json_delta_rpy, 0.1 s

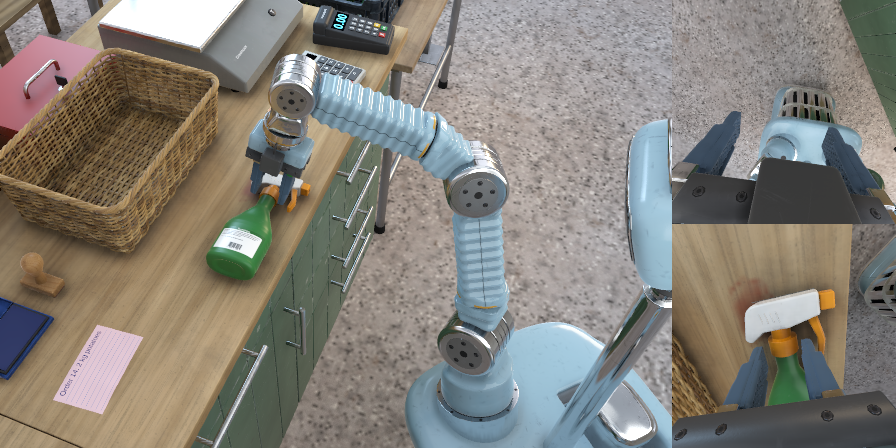R 354 -476 944, 20 -8 -98, -71 67 -20, 39. L 425 202 946, 0 0 -100, 0 -100 0, 94. Camera 593 281 1798, -28 -58 -77, -91 41 2

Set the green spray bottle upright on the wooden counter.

{"right": {"position": {"x": 1.6, "y": 0.2, "z": -6.3}}}
